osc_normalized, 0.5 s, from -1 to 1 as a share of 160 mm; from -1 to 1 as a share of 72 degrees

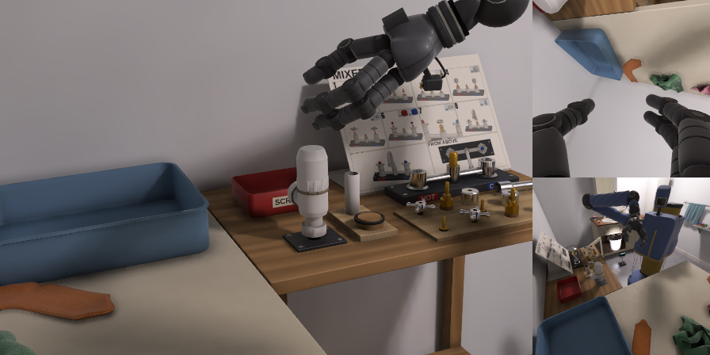R 625 143 334, 67 58 -46, -74 60 -31, 83, tips 0 -56 177, 15 50 178, -15 50 178. Base. Camera -66 778 513, 75 -58 -31, -62 -78 -5

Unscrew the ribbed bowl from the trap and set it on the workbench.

[0.526, -0.486, -0.226, 0.354, 0.383, -0.454, -0.05, 0.000, 0.004, 0.003, 0.000, 0.004, 0.000, 0.000, 0.004, 0.000, 0.000, 0.000, 0.000]
